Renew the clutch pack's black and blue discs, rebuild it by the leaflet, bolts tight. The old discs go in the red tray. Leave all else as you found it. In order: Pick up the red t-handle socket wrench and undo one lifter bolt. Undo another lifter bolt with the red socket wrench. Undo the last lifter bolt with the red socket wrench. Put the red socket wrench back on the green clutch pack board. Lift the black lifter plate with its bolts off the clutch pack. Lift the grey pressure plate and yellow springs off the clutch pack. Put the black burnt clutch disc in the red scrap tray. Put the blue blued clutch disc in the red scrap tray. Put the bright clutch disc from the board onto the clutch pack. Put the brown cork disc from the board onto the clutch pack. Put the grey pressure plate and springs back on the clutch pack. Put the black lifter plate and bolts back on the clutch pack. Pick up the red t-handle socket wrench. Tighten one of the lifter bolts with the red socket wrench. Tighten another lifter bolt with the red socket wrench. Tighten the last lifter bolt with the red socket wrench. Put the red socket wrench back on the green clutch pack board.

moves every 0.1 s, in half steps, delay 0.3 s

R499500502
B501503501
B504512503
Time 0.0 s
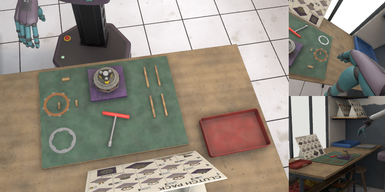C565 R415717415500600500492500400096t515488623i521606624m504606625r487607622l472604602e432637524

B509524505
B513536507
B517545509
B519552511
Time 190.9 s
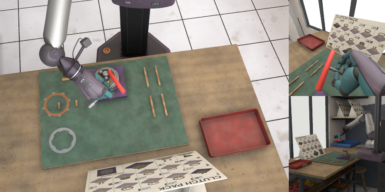C565 R481733365547584527554496416000t517535606i519555608m506544564r490542557l478541552e448654454

R512572463466436537500
R511598468463436532500
R510620472461438528500
R507630480465448520500
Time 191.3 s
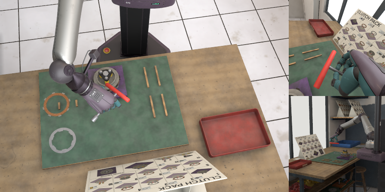C565 R482742358516596524581501441000t518535606i519555608m506544564r490542557l478541552e454660442

R506628487473462514500
R502610494484478507500
R503590500
R502564501496496502500
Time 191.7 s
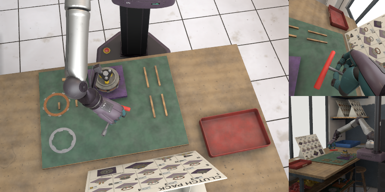C565 R482762352497600506595505470000t518535606i519555608m506544564r490542557l478541552e456670435

R500546503t499502499i500498500
R500530503t499503501i500499501m500499510r500498509l501498508
R499518502t499503501
R500498503t499499501i499501501
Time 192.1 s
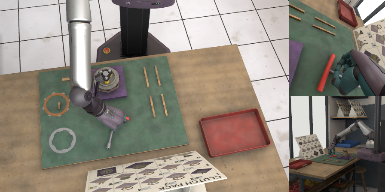C565 R482777351494600500597506476000t519538605i520551606m506544564r490542557l478541552e455680431

Rt500501500i500499500m500501501r500500501l500500501
R502500501t500502499i500498500m500500497r500500497l500500497
hold
Rt500503499m500500497r500500497
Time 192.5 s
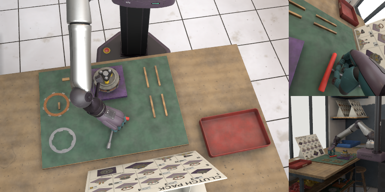C565 R482778351494600500597506476000t518538605i519551606m507543574r490540566l479539560e454680430

R500498503m500500498r500500498l501500498
R500482503t500501500i500501500
R500456503t500496501i499508501m500500502r500500501l500500501
R500422500t499491502i498514501m500499503r500500502l500499502
R500396503t499490501i498513501m500499503l500499503
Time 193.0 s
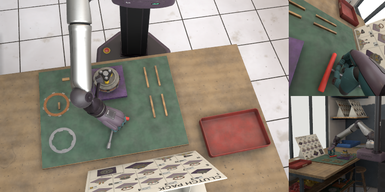C565 R482778351494600500597506476000t518538605i520550606m507544570r490540562l479539556e455680430

R500382503m499500502r500500502l500500502
R500378503m499501502r500500502
R502386501r500500502l500500501
R502402501
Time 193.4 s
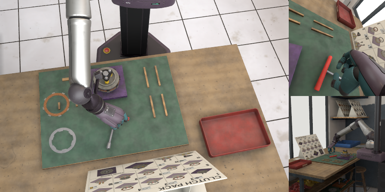C565 R482768351494600500597506476006t517531607i518562608m507543572r490540563l479539558e455674433

R502432501
R500462503
hold
hold
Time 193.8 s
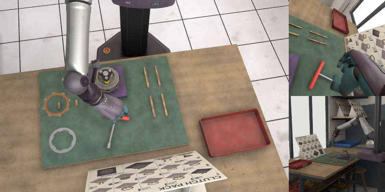C565 R482750351494600500597506476011t517528606i517566608m506543574r490540566l478539559e457665437

hold
hold
hold
hold
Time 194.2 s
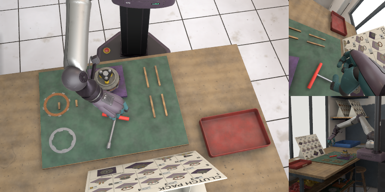C565 R482745351494600500597506476011t517528606i517566608m506543574r490540566l478539559e458663438

R500500503
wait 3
R500498503i500500501
Rt501496506i499506508m500500507
Rt501484515i500519516m499504524
Rt502471517i503531515m499535546
Rt499468511i505529508m500559543
Rt498475502m501556524
Rt497487499i504509499m501531504
Rm501512499
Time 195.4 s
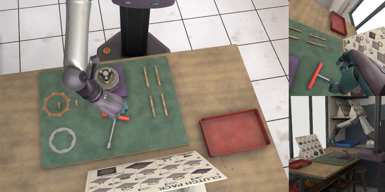C565 R482745352494600500597506476039t518513621i517586624m505549601r490540566l478539559e458663438

hold
R499498507500506500500t499508501i501490501m500490500
R496494523500528500500t499515501i500488500m500487500
R492492540498552499500i500488500m500487500
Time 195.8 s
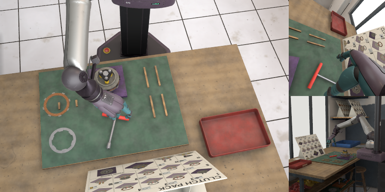C565 R482745352494600500597506476096t516488623i523605625m506605625r490540566l478539559e458663438

R488492555497574500500i500490499m500489500
R487496565496586499500i500494500m500495500
R487498568497592497500t500502498i500495500m500495500
R486498569497592497500t501500500i500496500m500497500
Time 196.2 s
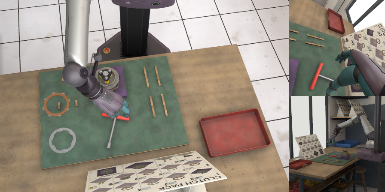C565 R482745354494600501593506465077t515500626i523593625m506593625r490540566l478539559e457658442

R485498568498594499500t500501500i500499500m500499500
R485498568497594500500t500503500i500499500m500499500
R486500569497594500500t500501500i500501500
R487500568497590500500t500502500i500499500m500498500
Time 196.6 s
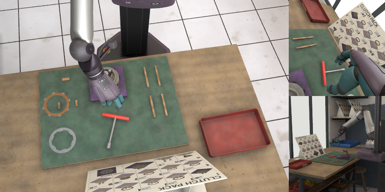C565 R480744364496600502565504424066t515505624i523585625m506586625r490540566l478539559e460643456

R487498562497582500500t500502500i500501500m500500501
R489496553497574500500m500501500
R489496548497566500500m500501500
R490496543497560500500
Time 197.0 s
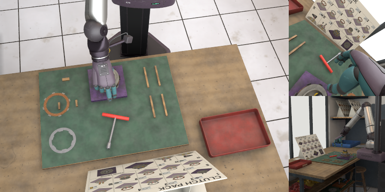C565 R478745375498600503518503402063t515506624i523585625m506585625r490540566l478539559e475631464

R491496542499556502500e622494503
R492496540499556502500
R491498542500558500500
R491500542500560500500e635524498
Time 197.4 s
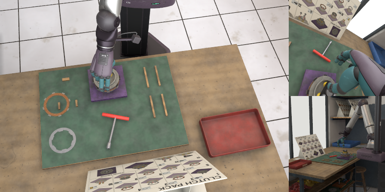C565 R476745384499600502474501403062t515508624i523586625m506586625r490540566l478539559e500626467

R490502543499562502500e633532497
R491516539499556502500e621542487
R492528535499546502500e601546475
R495528522499530502500e567538476
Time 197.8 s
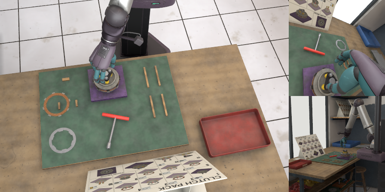C565 R475745390501600501448501415062t515508624i523586625m506586625r490540566l478539559e515627467

Re537522484
hold
hold
hold
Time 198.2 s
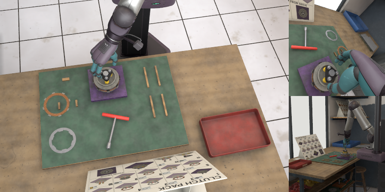C565 R474749396501600500425500433062t515508624i523586625m506586625r490540566l478539559e532634464

R497514500
R496528502
R496542502
R496542502
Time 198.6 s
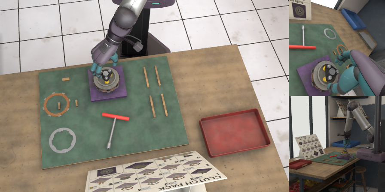C565 R474749396500600500424500434062t515508624i523586625m506586625r490540566l478539559e533635463

R499530502
R499516502500502500500
hold
Rt500506500i500493500m500494500
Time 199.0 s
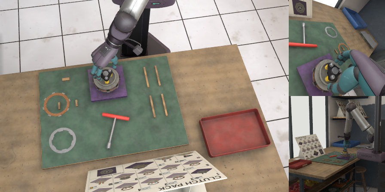C565 R473756396500600500425500434062t515508624i523586625m506586625r490540566l478539559e532638458

Rt500512500i500487500m500488500
Rt500512500i500488500m500488500
Rt500511500m500489500
Rt500503500i500500499m500500499
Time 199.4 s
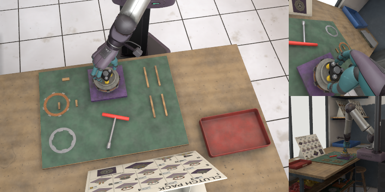C565 R473757396500600500424500435060t515509624i523584625m506584625r490540566l478539559e533638457

Rt501508499i500498500m500498499r500500498l501501498
Rt501514498i499495500m500496498r500500497
Rt501513498i499494500l501501497
Rt501514498i499491499m500492498r500500497
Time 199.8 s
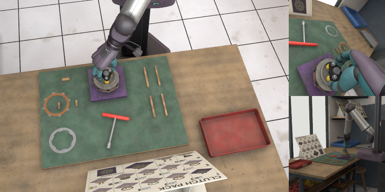C565 R473757396500600500424500435048t515514625i524577625m506577626r490540566l478539559e533638457

Rr500500497l500500498
Rl500500498
Rr500500497l500500498
hold
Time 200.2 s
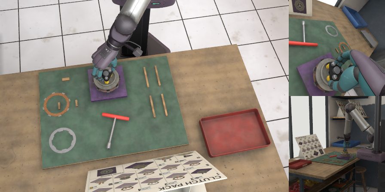C565 R473757396500600500424500435046t515516625i523578626m506578625r490540563l479540556e533638457

Rr500501497l500501498
hold
hold
Rr500501498l500501498
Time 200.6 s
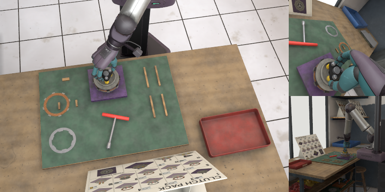C565 R473757396500600500424500435046t515516625i523577626m507577625r490540559l479540554e533638457

hold
R496500502
Rr499502499
hold
hold
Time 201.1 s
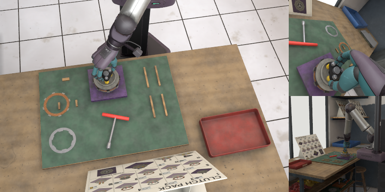C565 R473757396500600500424500435046t515516625i523577626m507577625r490542556l478542551e533638457

hold
R499496502
R499492502
R499490502
R499488502
hold
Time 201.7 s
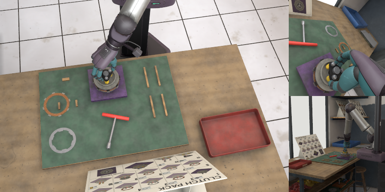C565 R473757396500600500424500435046t515515625i523577626m507577625r490543556l478542551e532638457

hold
hold
hold
hold
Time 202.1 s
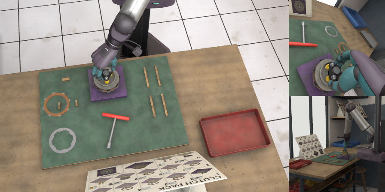C565 R473756396500600500424500435046t515515625i523577626m507577625r490543556l478542551e533638458

hold
R497496503
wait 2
R499498502
hold
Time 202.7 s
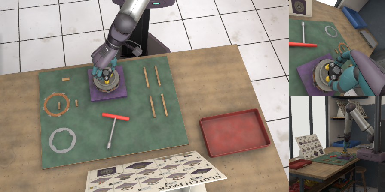C565 R473755396500600500424500435046t515515625i523577626m507577625r490543556l478542551e533638458

hold
R499502502
R499506502
R499510502
R499510502
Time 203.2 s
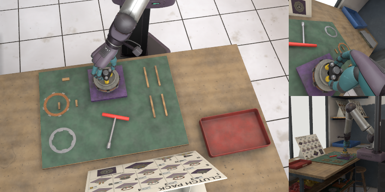C565 R473755396500600500424500435046t515515625i523577626m507577625r490543556l478542551e533637458

hold
hold
R497500503
hold
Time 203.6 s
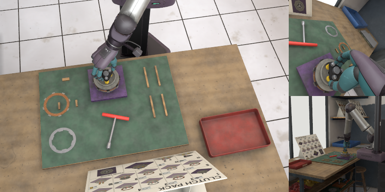C565 R473757396500600500424500435046t515515625i523577626m507577625r490543556l478542551e533638457

hold
hold
R499496502
R499492502
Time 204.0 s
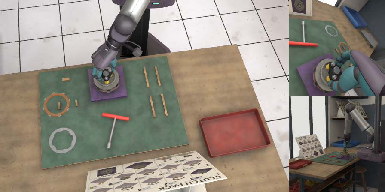C565 R473757396500600500424500435046t515515625i523577626m507577625r490543556l478542551e532638457

R499488502
R499486502
hold
hold
hold
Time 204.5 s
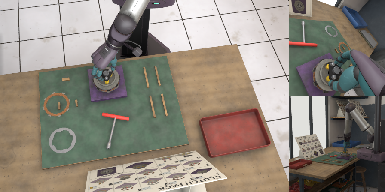C565 R473756396500600500424500435046t515515625i523577626m507577625r490543556l478542551e533638457

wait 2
R499492502
R499484502
R499472502
R497464503
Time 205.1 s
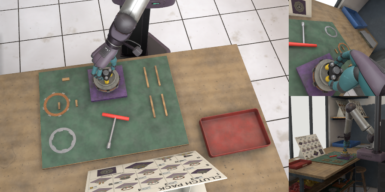C565 R473755396500600500424500435046t515515625i523577626m507577625r490543556l478542551e533637458

R497470503
hold
R499492502
Rm499494499
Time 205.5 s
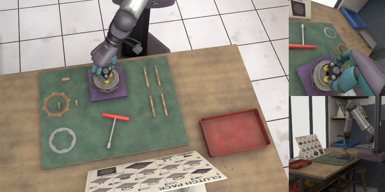C565 R473751396500600500424500435046t515515625i523577626m507577625r490543556l478542551e533636461

hold
R497498503
hold
R500498503
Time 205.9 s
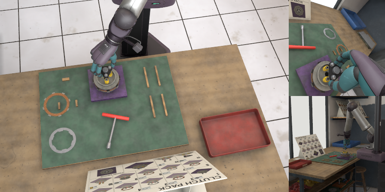C565 R473749396500600500424500435046t515515625i523577626m506577625r490543556l478542551e533635463

R520494507500508500500
R549490513498516499500
R589490522498530499500
R620492528498540499500
R643496531497548500500e657592596
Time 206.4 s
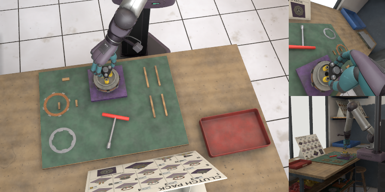C565 R474749396500600500423500436046t515515625i523577626m506577625r490543556l478542551e534635463

R652502534496550499500e641598603
R642522533496548499500e613598587
R621544531497542497500
R584572521498530499500
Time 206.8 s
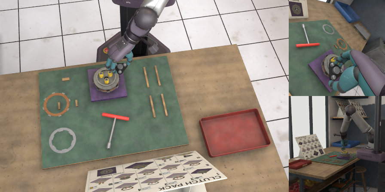C565 R491748400501600499412500452046t515515625i523577626m506577625r490543556l478542551e556646474

R548592514501518498500
R520600507
R506598505
R500578503
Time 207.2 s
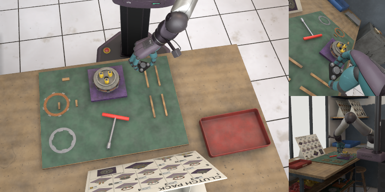C565 R512754404501600497403500474046t515515625i523577626m506577625r490543556l478542551e573661485

R499556504
R499536502
R499526502t500511498i500493499m500495499
R499516502t500504500i500497500m500498500
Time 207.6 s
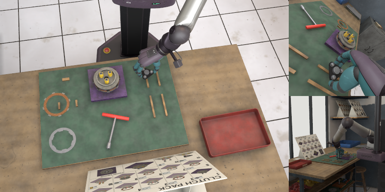C565 R515771405501600498403500478046t515515625i523577626m506577625r490543556l478542551e577671479

Rt500499500i500501500m500501500
Rt500497500i500503500m500503500
Rt500496500i500505500m500505500
Rt500495500i500505500m500506500r500499502l500499501
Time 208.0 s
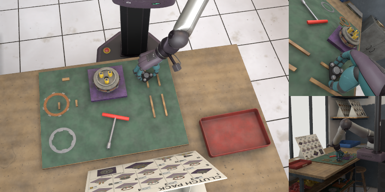C565 R515775405501600498403500478047t515515624i524577626m506577626r490543556l478542551e577673478

R499500502m500506500r500498506l501498505
Rt500495500i500501500m500505500r500498505l500499504
Rt500494500m501503500r501497504l500499503
Rr500499505l501498503
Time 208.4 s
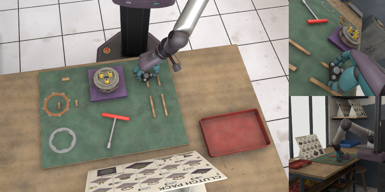C565 R515776405501600498403500478052t515513625i524582626m506581625r490543556l478541551e577673478

Rt500493500
Rl501499503
Rm500500499r500500502
Rt500492500m500499500r500500501
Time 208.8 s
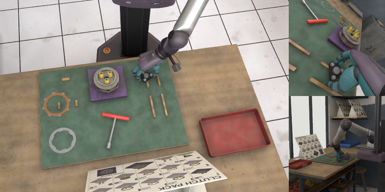C565 R514776405501600498403500478056t515513625i524583626m507585625r490539562l478539556e577673478

Rt500492499l500501501
Rt500491499m500498500
hold
hold
R502470501t500491500
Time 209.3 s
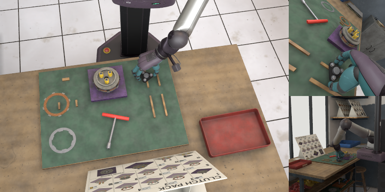C565 R514776405501600498403501478056t515512625i524583626m507584625r490540566l479538559e577673478

R502436501t500490500
R499392502
R492368501500496500500t500494500i500507500m500507501
R469376497500476500500t500491500i500515499m500515500
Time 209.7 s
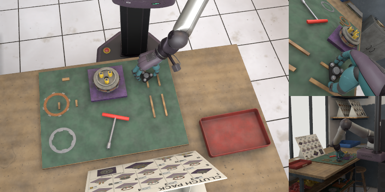C565 R515774405501600498403500477059t515508624i524583626m507583625r490540566l479539559e577671479

R442400491500452500500t500493500
R416440485502430501500i500508500
R406470481502418501500i500502500
R410490482500420503500
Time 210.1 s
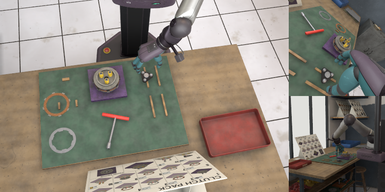C565 R514757405501600497403501474075t515499624i524590626m507590626r490540566l479539559e573661485

R419498484499428502500
R428498486499436502500
R441498490499446502500
R452496491497456500500
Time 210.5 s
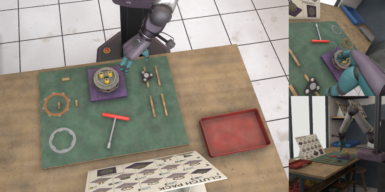C565 R500749402502600500422501437087t515495624i524597625m507598625r490540566l479539559e554641480

R460496492497464500500
R462496492497468500500
R464498493500468500500
R464498493500468500500
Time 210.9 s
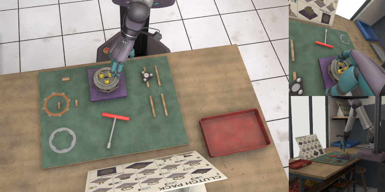C565 R490750400501600501446501416087t515495624i524597625m507598625r490540566l479539559e529629473

R465498495500470500500
R465498495497472500500
R468498494498472499500
R467500496500472500500
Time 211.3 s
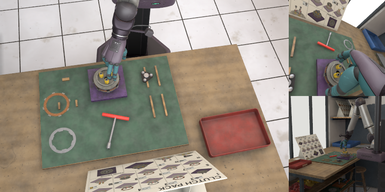C565 R484750398501600501463501407087t515495624i524597625m507598625r490540566l479539559e510625471

R467500496500472500500
R467500496500472500500
R468510494498474499500
R471528494498476499500
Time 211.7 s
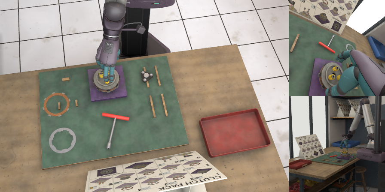C565 R479750397500600501479501402087t515495624i524597625m507598625r490540566l479539559e493624472

R477532496498482499500
hold
R494510500
hold
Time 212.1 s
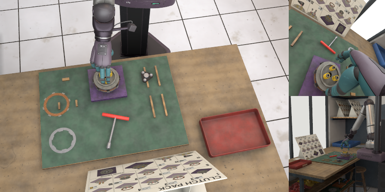C565 R474751396500600501494501400087t515495624i524597625m507598625r490540566l479539559e476627474

hold
R500514503
R499528502
R500540500
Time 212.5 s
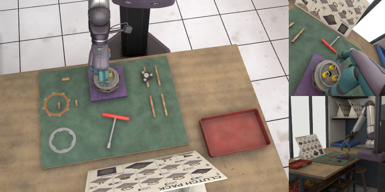C565 R472754396500600501498501400087t515495624i524597625m507598625r490540566l479539559e470630472

R498542499
R500530500
hold
hold
